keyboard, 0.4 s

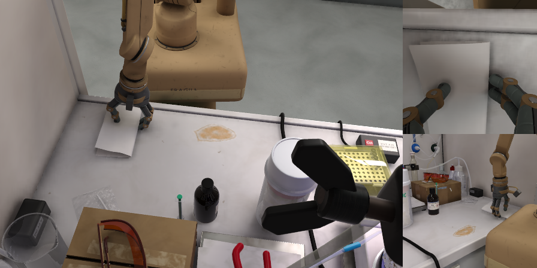R -155 718 636, -17 98 2, 98 17 -5, 45, tips 0 -30 122, 10 29 123, -10 29 123. Camera 1638, 2 77 64, 100 -2 0

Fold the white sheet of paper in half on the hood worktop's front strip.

> a1 f5 s1 k1 l9
